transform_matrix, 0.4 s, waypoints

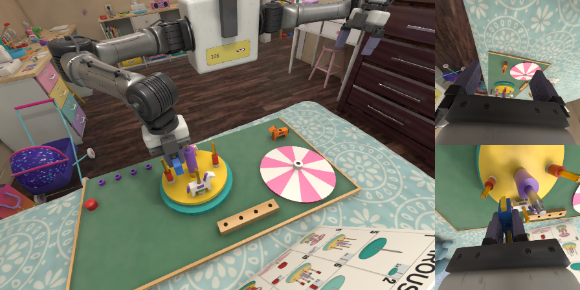R 558 -356 192, 0 0 -100, -1 100 0, 19. L 419 321 290, 1 -24 -97, 100 4 0, 94. Base. Camera 926 -345 542, -70 20 -68, 36 93 -9
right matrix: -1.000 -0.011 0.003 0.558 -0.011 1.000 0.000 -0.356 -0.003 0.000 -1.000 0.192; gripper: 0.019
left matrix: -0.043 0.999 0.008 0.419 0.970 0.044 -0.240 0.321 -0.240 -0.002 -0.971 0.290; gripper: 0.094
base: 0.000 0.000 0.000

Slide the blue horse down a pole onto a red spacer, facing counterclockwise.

right matrix: -1.000 -0.012 0.002 0.519 -0.012 1.000 0.000 -0.389 -0.002 0.000 -1.000 0.188; gripper: 0.009
left matrix: -0.043 0.999 0.008 0.419 0.970 0.044 -0.240 0.321 -0.240 -0.003 -0.971 0.290
